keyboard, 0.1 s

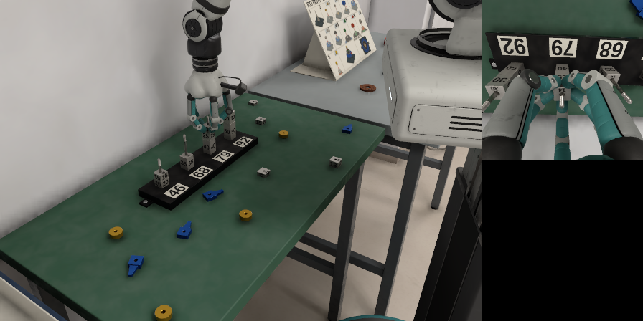R -89 500 977, 0 100 0, -100 0 -6, 20, tips 0 -17 146, 13 -7 145, 10 15 146, -13 16 147, -18 -6 145. Base. Camera 599, -1 53 85, 100 2 0

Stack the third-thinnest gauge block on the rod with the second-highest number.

> w1 x13 thumb 1 -4 1 index 3 -4 1 middle 5 5 3 ring -4 7 3 little -6 -3 3
